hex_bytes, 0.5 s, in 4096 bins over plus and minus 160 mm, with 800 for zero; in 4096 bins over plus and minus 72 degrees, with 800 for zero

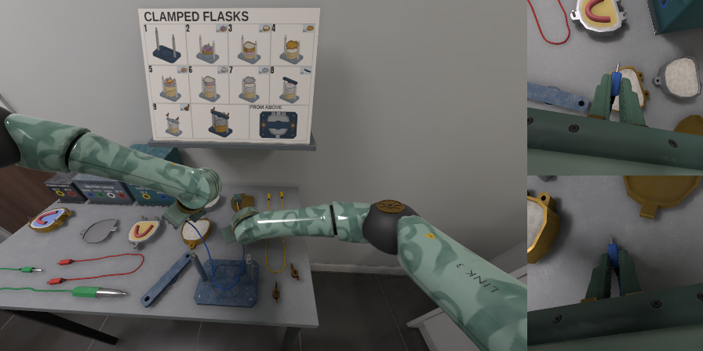R -96 538 362, -29 82 49, 85 -2 53, 12. L -245 419 325, -53 81 26, 44 0 90, 12. Base. Camera 556, 0 63 78, 100 0 0

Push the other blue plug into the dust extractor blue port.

8A68347097FC7FE806FFB85F8117AE7B27FF86EFFC800800800
